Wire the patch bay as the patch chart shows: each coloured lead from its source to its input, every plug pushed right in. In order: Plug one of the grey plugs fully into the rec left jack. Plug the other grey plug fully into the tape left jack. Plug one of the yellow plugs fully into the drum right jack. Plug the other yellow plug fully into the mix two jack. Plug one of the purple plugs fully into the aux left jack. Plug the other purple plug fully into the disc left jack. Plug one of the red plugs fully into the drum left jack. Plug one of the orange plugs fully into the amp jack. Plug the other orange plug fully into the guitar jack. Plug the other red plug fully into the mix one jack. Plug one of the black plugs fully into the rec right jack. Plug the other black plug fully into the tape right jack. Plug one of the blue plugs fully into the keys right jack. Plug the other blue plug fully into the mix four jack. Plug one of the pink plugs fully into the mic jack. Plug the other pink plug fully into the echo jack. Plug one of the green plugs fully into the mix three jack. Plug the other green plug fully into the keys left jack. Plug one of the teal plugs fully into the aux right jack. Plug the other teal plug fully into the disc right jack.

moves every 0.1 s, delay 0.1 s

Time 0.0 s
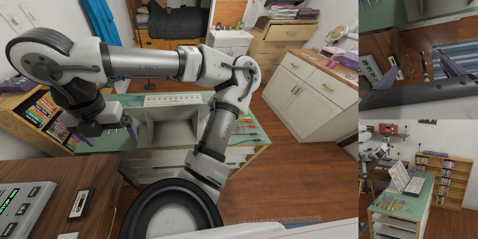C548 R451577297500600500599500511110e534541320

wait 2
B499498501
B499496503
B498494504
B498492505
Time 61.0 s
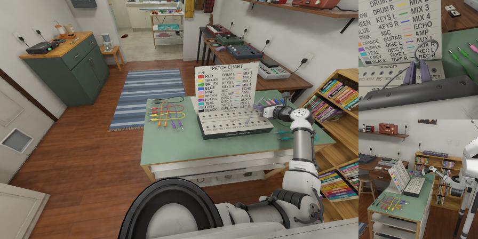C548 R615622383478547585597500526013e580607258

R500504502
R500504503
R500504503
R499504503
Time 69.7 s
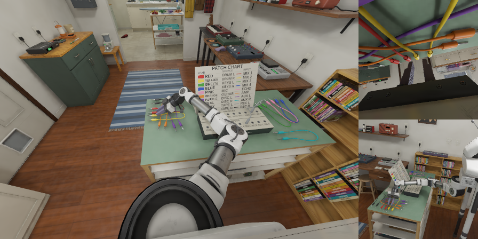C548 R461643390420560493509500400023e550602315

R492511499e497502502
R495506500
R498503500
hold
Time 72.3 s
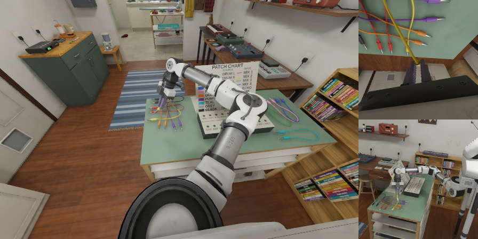C548 R473613374466592480553501415013e551564317

R522459480514479483500e504455483
R519456483515479484500e503458481
R514454487516479486500
R511451491517479487500e504478484
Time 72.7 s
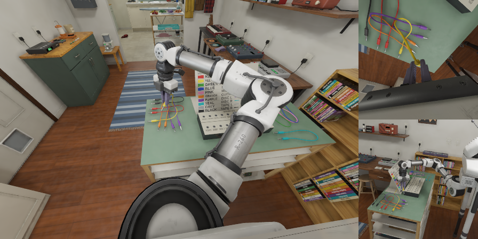C548 R482597365494600494576501435013e553547310

R508450493519479489500e506484484
R508450494520480490500e508482479
R507449494520480492500e510481475
R507449494520480493500e514486473
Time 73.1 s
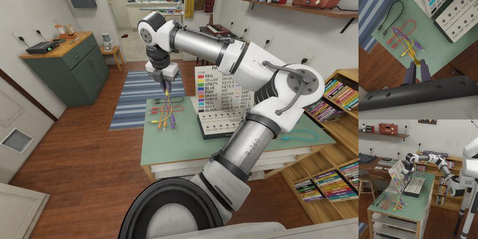C548 R486573361510596526593500464013e556536299

R507450494521480495500e517493473
R506450494522480497500e520502474
R506451494521480498500e521509477
R506455495519482499500e519513481
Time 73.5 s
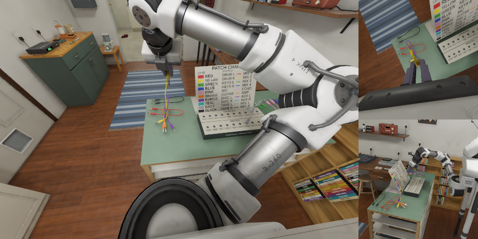C548 R489554359505585553599500490013e562535291

R504465497515486500500e515513487
R502477498510491501500e510511493
R501489499505495501500e505506496
hold
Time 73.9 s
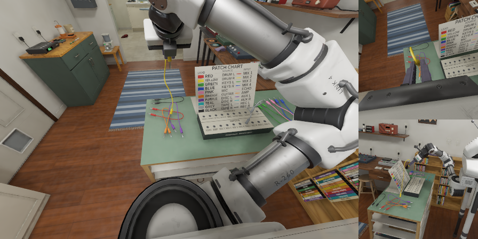C548 R491539357493571570599500511013e568540285

hold
hold
hold
hold
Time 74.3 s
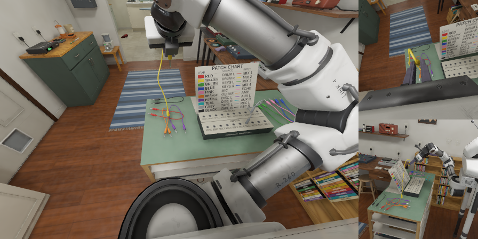C548 R491538357491570571599500513013e569540284

R499500500
hold
hold
hold
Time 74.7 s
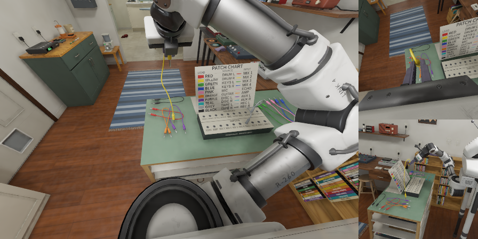C548 R490538357491570571599500512013e569540285

hold
hold
hold
hold
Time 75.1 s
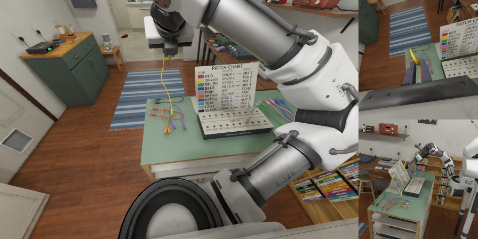C548 R490538357491570571599500512013e569540285

hold
hold
hold
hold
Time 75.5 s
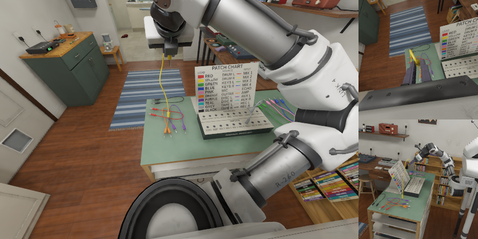C548 R490538357491570571599500512013e569540285

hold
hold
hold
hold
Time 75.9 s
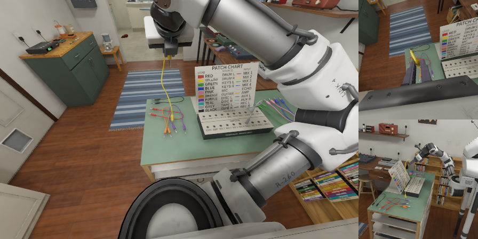C548 R490538357491570571599500512013e569540285

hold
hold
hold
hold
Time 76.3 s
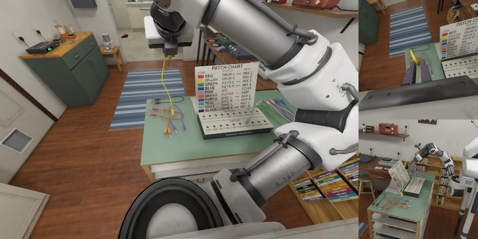C548 R490538357491570571599500512013e569540285

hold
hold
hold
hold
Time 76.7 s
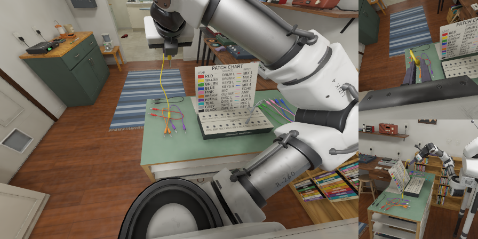C548 R490538357491570571599500512013e569540285

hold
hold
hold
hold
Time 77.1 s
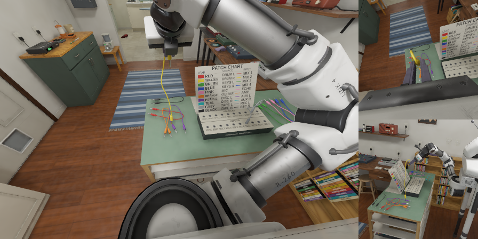C548 R490538357491570571599500512013e569540285

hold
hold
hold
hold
